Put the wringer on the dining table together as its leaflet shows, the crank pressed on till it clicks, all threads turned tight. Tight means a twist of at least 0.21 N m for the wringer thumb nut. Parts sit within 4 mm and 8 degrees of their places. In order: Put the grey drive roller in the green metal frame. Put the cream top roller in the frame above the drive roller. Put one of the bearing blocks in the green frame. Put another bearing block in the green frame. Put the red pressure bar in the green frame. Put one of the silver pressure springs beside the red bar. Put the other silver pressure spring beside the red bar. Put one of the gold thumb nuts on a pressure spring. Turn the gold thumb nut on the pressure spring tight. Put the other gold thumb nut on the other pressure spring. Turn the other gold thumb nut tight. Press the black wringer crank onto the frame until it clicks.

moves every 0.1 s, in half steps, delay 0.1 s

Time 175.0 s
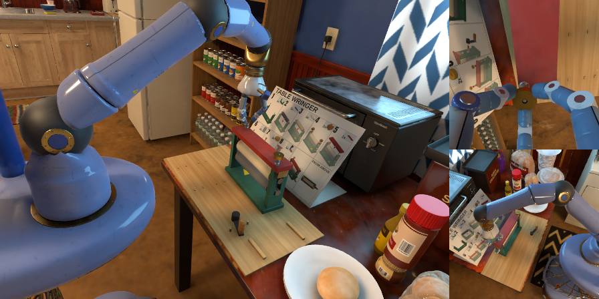C530 R527595467499600500403500524023t500481647i517509646m483511646e489511398

R500498500500610500500
R500498500500608500500
R500498500500608500500
R501500502501608502500i483494492
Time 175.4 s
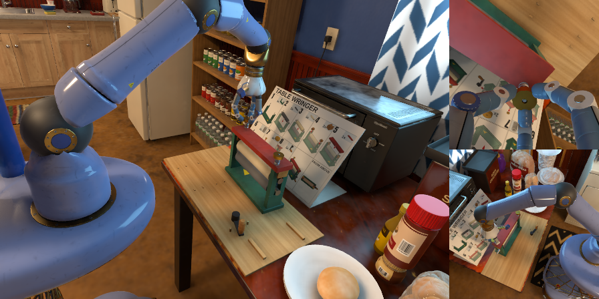C530 R527595467500600500444500583023t500481647i517509646m483511646e485509401

R501498502501610502500
R501498502500610500500
R500500500500610500500
R502498499500610500500
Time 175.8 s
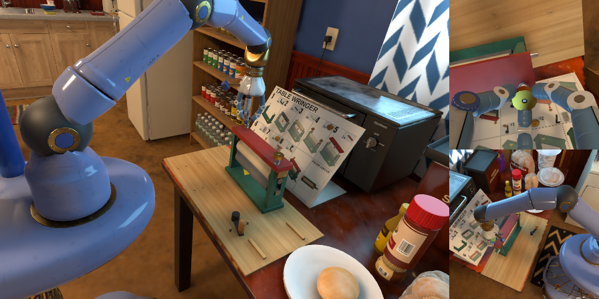C530 R526595467499600499535501594023t500481647i517509646m483511646e481508404

R502498499500608500500
R502500499500608500500
R502500499500610500500
R502498499500608500500e488498510
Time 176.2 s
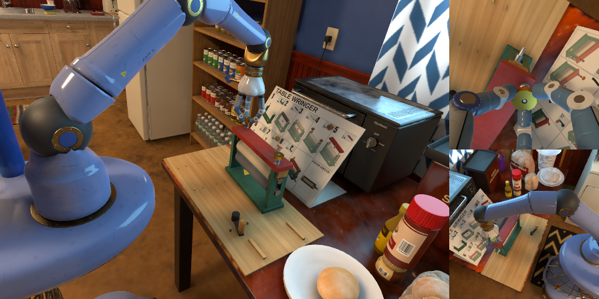C530 R526595467499600499593501536023t500481647i517509646m483510646e477507408

R501498497500608500500i483495492m514488492
R501500497500608500500
R501500497500608500500
R501500497500608500500
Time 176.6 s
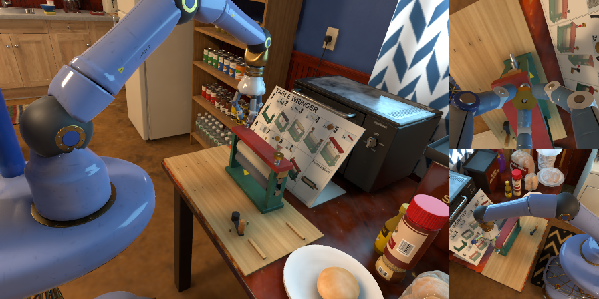C530 R527595467499600500589501455023t500481647i517509646m483510646e474507411

R501500497500608500500
R499500498498608501500
R499500498498610501500
R499500498500608500500
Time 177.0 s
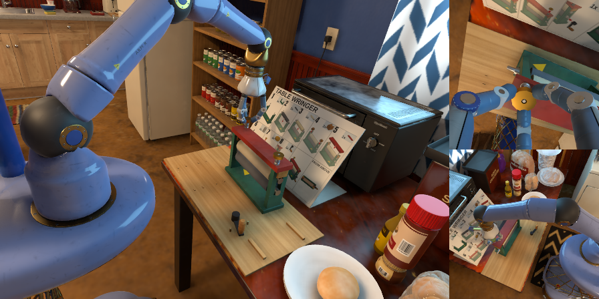C530 R527595467499600500526500403023t500481647i516510646m482510646e470507414

R499500496500610500500
R499500498498604501500t500510495i488496494m512491494
R497498499498564501500t500504498i496499498m504497498
R497498499499518498500t500499500i501500500m500501500
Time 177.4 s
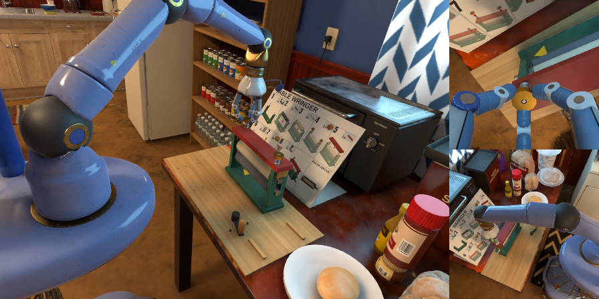C530 R527596467499600500454499411023t500481647i516510646m482510646e467508418

R499500498499460498500t500499500i501501500m499501500
R500500500500412500500t500499500i501501500m498501500
R498500501500392500500t500499500i502502500m498501500
R500498500500390500500t500497500i503502500m497502500
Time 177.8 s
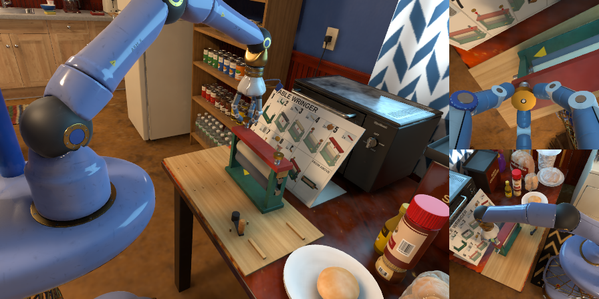C530 R527596467499600499468499405028t500478647i518511646m480511647e467508417

R500498500500390500500
R500500500500390500500m499501500
R499500498500390500500
R500500500500390500500t500500499
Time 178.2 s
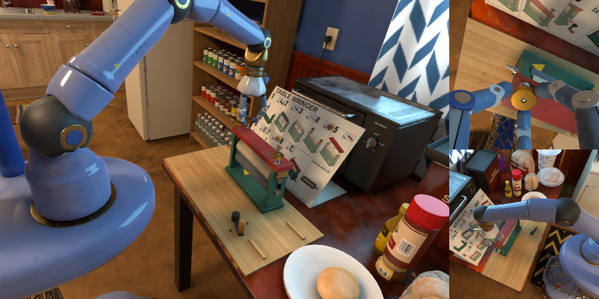C530 R527596467500600499550499413034t500475647i521512646m478512647e471507414

R500498500500390500500
R500498500500388500500
R500500500500390500500i501500500
R502500499500390500500
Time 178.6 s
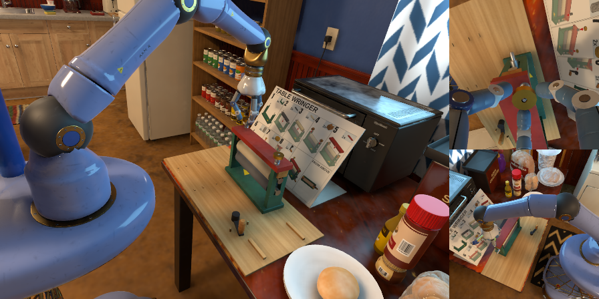C530 R527595467500600499598500482034t500475646i521513646m478513647e474506410

R500500500501390502500
R500500500500390500500
R500500500500390500500
R500498500500390500500e523506480
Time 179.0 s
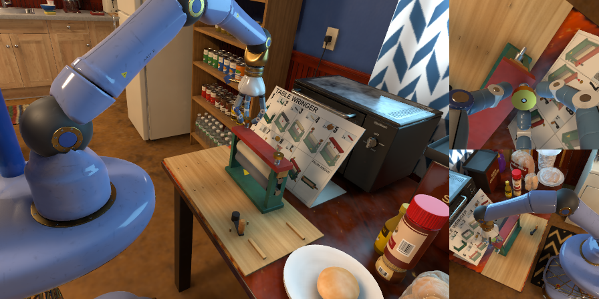C530 R527596467500600499579501562034t500475646i522512646m478513647e478507407

R499500498500390500500
R499500498500390500500
R500500500500390500500
R500500500500392500500
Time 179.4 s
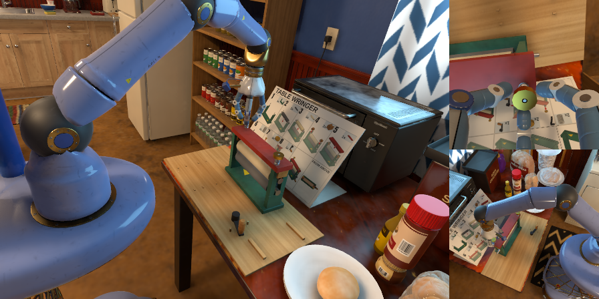C530 R527595467500600500505500600034t500475646i522513646m478513647e483508402

R500498500500388500500
R500500500500390500500
R500500500500390500500
R500500500499392498500
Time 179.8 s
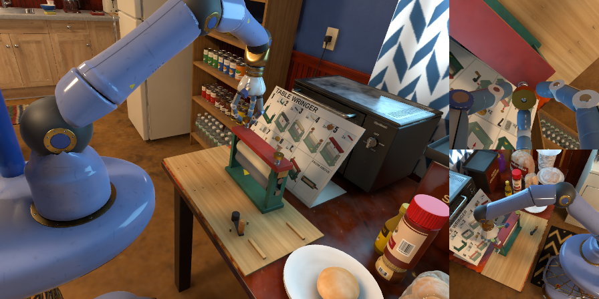C530 R527595467499600500428500569034t500475646i522513646m478513647e487510400

R500500500499390498500
R500500500500390500500
R500498500500388500500
R499500498500388500500
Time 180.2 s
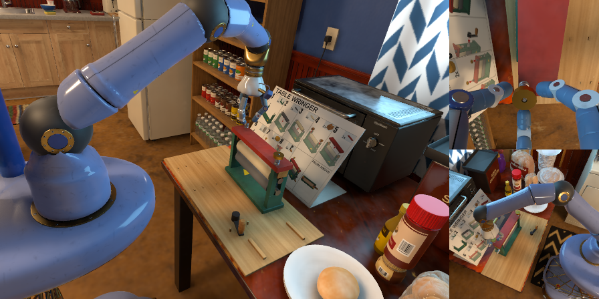C530 R527595467500600499400499492034t500475646i522513646m478513647e490512397

R499500498500390500500e520518483
R500500500500400500500t500502501i498499501m503498500
R500500500500440500500t500504501i497498501m505497500
Rt500505500i496498500
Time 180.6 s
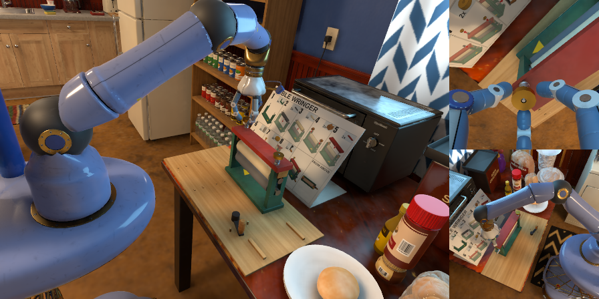C530 R527595467499600499432499427034t500475646i522512646m478513647e494516394

R500500500500502500500t500506500i495497500m505497500
Rt500501500i495497500m505497500
Rt500503498i497498498m504498498
Rt500508496i491495495m510494495
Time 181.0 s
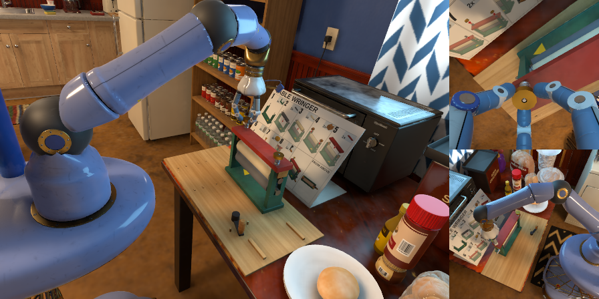C530 R527595467499600499444499417026t500479648i518511648m482510648e494516394

R500500500500508500500t500514493i484491491m516491490
R500500500500546500500t500520490i477487485m524486484
R500498500500588500500t500521489i474486483m526484482
R499498498500606500500
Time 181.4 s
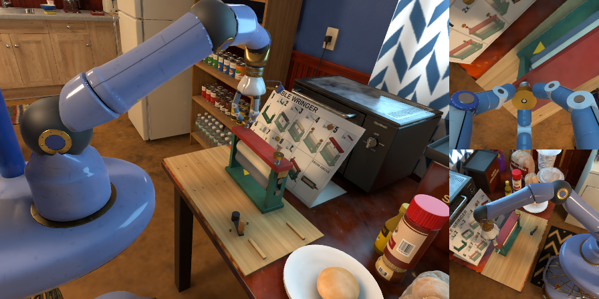C530 R527596467499600499431499427023t500481646i518509646m484510646e494516395

R499498498500610500500i474488484
R500498500500610500500
R500498500500610500500i474489484
R500498500500612500500
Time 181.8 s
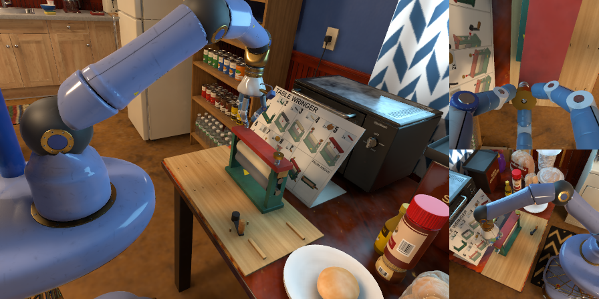C530 R527596467499600500400499501022t500481646i517508646m484510646e490512397

R500498500500608500500
R500498500500608500500
R500498500500610500500
R500498500500610500500
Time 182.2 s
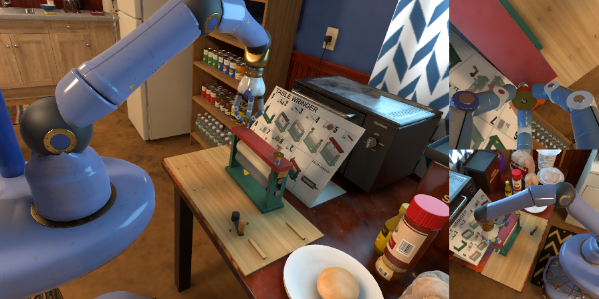C530 R527596467500600500434500575022t500481646i517509646m484510646e486510400

R500498500500610500500i473489484m525482482
R500498500500610500500
R500498500501610502500e488496510
R502498499501608502500
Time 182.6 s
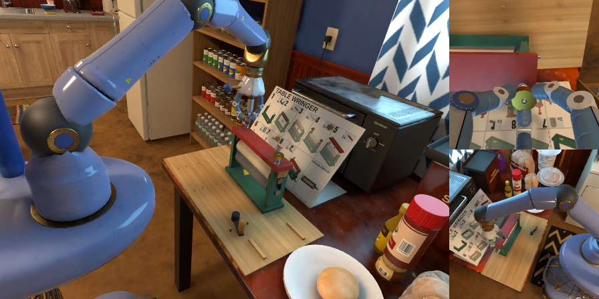C530 R527596467500600499514501599022t500481646i517509646m484510646e481508404

R502498499500608500500
R500498500500608500500
R502498499500608500500
R502498499500610500500
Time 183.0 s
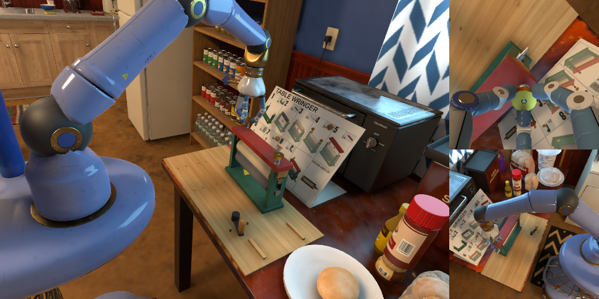C530 R526596467499600500583501556022t500481646i517509646m483509646e478507406

R501498497500610500500
R501498497500610500500
R499498498500610500500
R499498498500610500500
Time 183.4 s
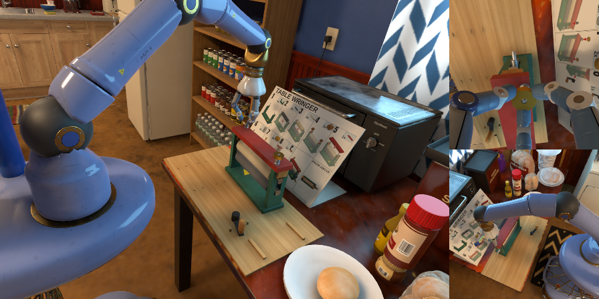C530 R527596467499600499597501475022t500481646i517509646m483509646e474507410

R499498498500610500500
R499498498500610500500i474490484
R499498498500608500500
R499498498500608500500
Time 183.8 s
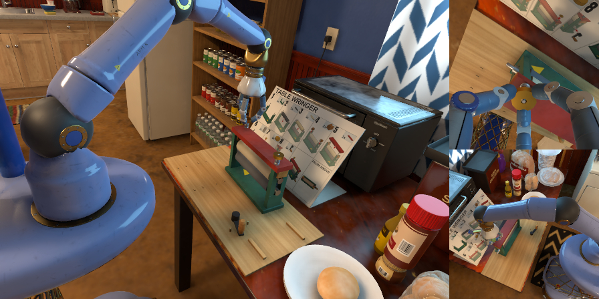C530 R527596467499600500545500411022t500481646i516509646m483509646e471507414

R499498498500610500500
R499498498498608501500
R499498498498602501500t500516493i480492490m520487488
R500498500500566500500t500505498i493497497m507495497
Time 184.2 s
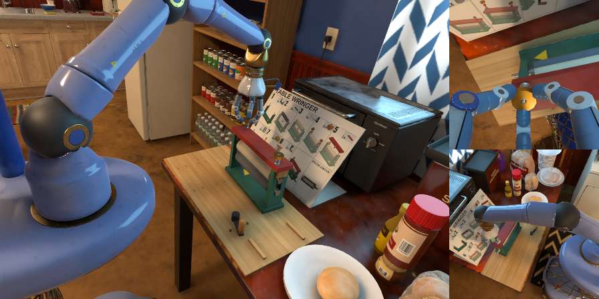C530 R527596466499600499463499407022t500481646i516509646m483509646e467508417

R498498501500518500500t500499500i501500500m501500500
R500498500499458498500t500499500m499500500
R500500500499410498500t500499500i501501500m499501500
R499500498500390500500t500498499i502501499m499501499
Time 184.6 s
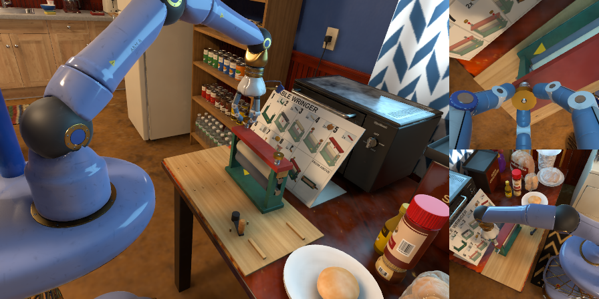C530 R527596467500600499449499414026t500479647i518510646m481510647e466509418

R499498498500388500500t500498499m499502499
R500498500500386500500m499502499
R500500500500386500500t500499500m499501500
R500500500500386500500m498501500
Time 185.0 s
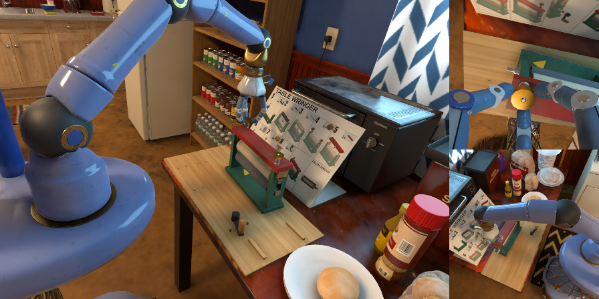C530 R527596466500600499532499405030t500477646i519511645m480511646e470507414

R500500500500388500500i501501501
R500498500500386500500t500499501m499501500
R500498500500386500500i501501501e525500478
R500500500500388500500
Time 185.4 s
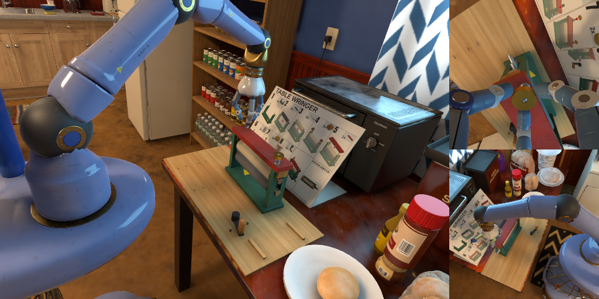C530 R527596467500600499594500466033t500476646i520512646m478512646e473507411

R500500500500388500500i501500500
R500500500500388500500
R500500500500386500500
R499500498500386500500
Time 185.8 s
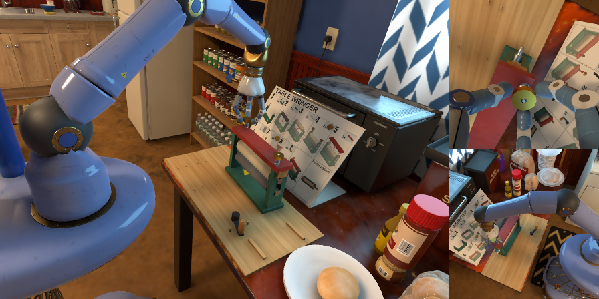C530 R527596467500600500587500549034t500475647i521512646m478512646e478507406

R499498498498396501500t500503500i498499500m502499500
R500498500498440501500t500505500i496498500m504498500
R500500500500484500500t500505500
R500500500500502500500t500505500i496498500m504498500
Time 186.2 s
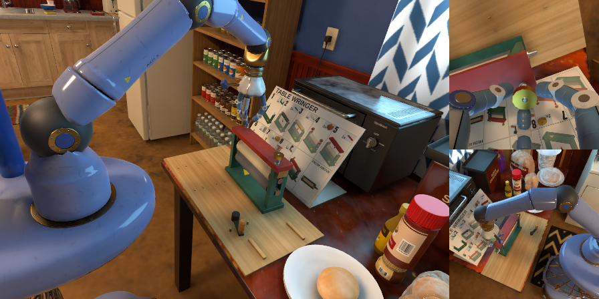C530 R527596467500600499534501594030t500478647i520512646m480512646e481508404

R500500500t500500499i496498500m504498500
Rt500502499i499499500m501500500
Rt500510496i489494495m510494495
Rt500518492i480489488m519489489
R500500500500518500500t500523488i474485482m526485483
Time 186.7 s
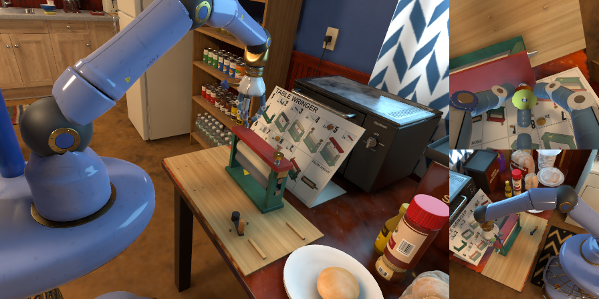C530 R527596467500600499535501594025t500480647i518510647m482510647e481508404

R500500500501562502500m525486484
R500500500501596502500t500521489m524486484
R500498500500608500500
R500498500499610498500
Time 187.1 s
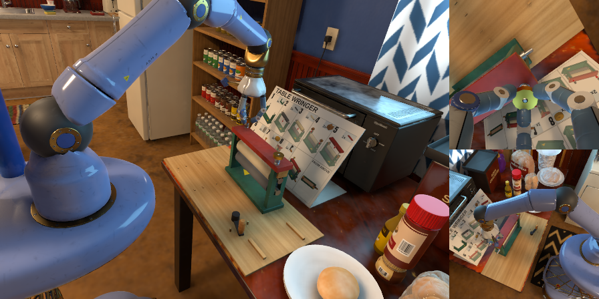C530 R527596466499600499570501572022t500482646i517510646m484509646e480508406

R500498500500610500500
R500498500500610500500
R500498500500610500500
R500498500500608500500
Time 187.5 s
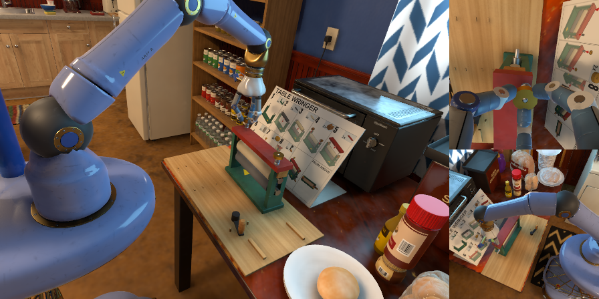C530 R526596466499600499600501495022t500482646i518509646m484509645e475507409

R500498500499610498500
R500498500499602498500
R501498497500586500500t500520490i473490485m519484487
R499498496500574500500t500517492i475496488m515481489
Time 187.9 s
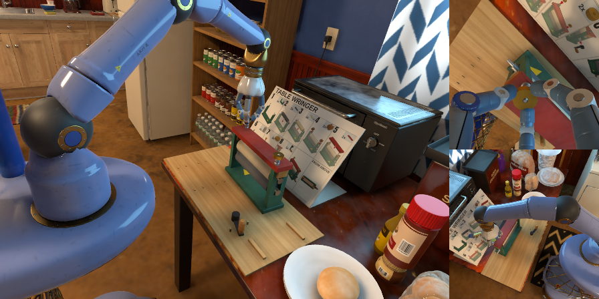C530 R526596467499600499564500424022t500482646i519504645m487514645e471507413

R499498498500570500500i473500488m513478489
R499498498500558500500t500519490i470500485m514476486
R499498496500530500500t501520489i468500484m515474485
Rt501520489i468501484m514473485
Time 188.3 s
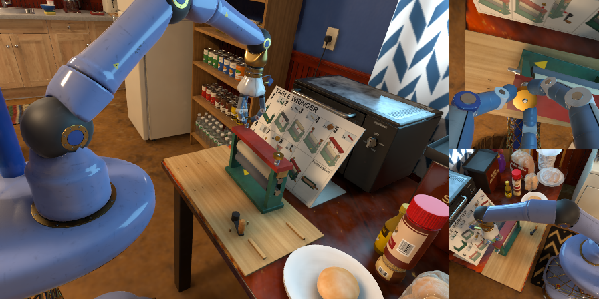C530 R527596467499600500519500402022t500482646i520502645m489515645e469507415

Rt501520489i468502484m514472484
hold
R497498497497510499500t501520489i467503484m514471484
R497498497498532501500
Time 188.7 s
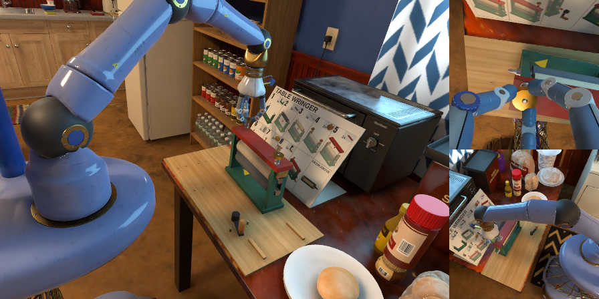C530 R527596467499600500515500401022t500482646i519503645m488514645e469507415

R497498497500550500500t501520489i467505484m514470483
R497498499500556500500
R497498499498548501500t501520489i467506484m513469483
R497498499498528501500t501520489
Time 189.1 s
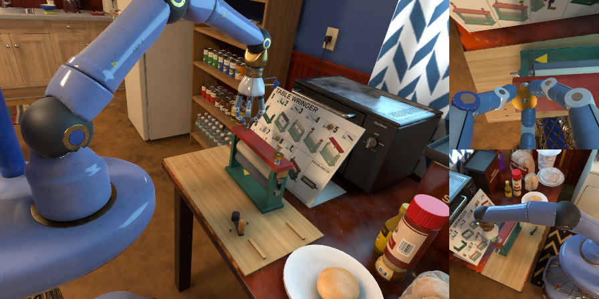C530 R527596467500600500489500401022t500482646i519503645m487514645e468508416

R495498497500510500500t502520489
Rt502520489
Rt502520489
R495498497500500500500t501512494i479503491m512481490
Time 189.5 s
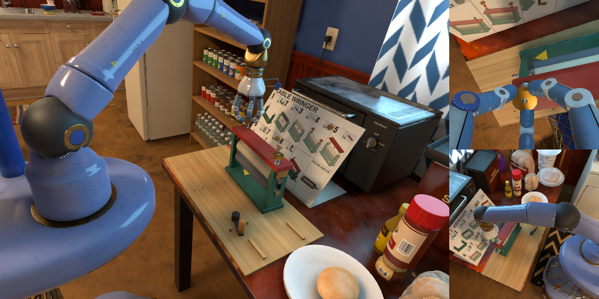C530 R527596467500600500472500404022t500482646i518503645m485513646e467508417

R495498497500494500500t500502499i496501499m502497499
R497498497498490501500t500499500i501500500m499500500
R497496499498490501500t500499500i501501500m499501500
R497488499500490500500t500499500i501502500m498501500
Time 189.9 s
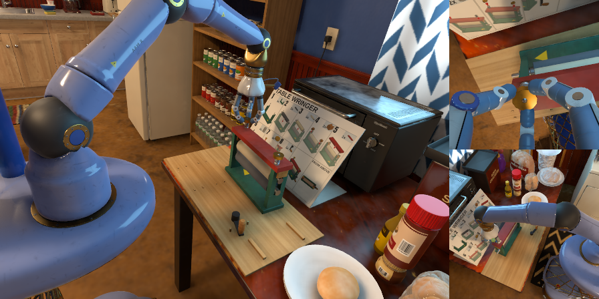C530 R527596467500600500475500403024t500481646i520503645m485514646e467508417

R496470495500492500500t500498500i501502500m498501500
R494460481497480497500t500497499i501503499m497501500
R488466454493452492500t500495499i502506500m495500500
R481478433490426486500t500495500i502507501
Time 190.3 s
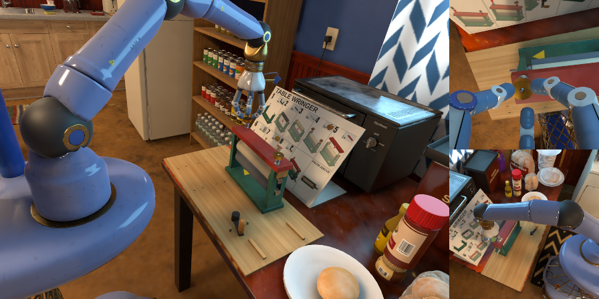C530 R526590465501600499486499401029t500478646i522505645m482515646e466505415

R481488431486416488500m496499501
R482498436482414489500i501504501
R486504440479414488500
R487504445478416490500
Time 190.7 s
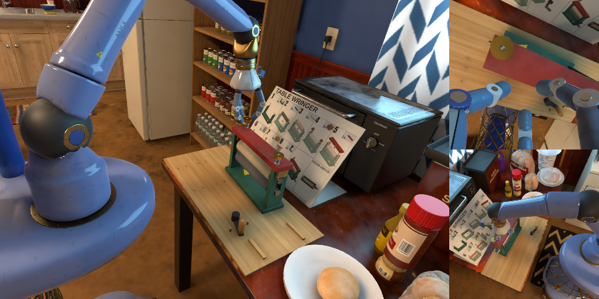C530 R522587450513599494546488412037t500473646i524512646m478514647e458493404

R486506448472414492500i500501500
R487510452470418492500
R486512454469418493500
R488512454465420496500
